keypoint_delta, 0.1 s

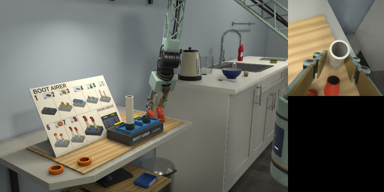R 58 455 1573, -19 86 47, 93 -1 38, 52. Base. Camera 518, 0 24 97, 100 0 0

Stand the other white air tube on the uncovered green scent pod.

R500500500522500509478500491 B500500500
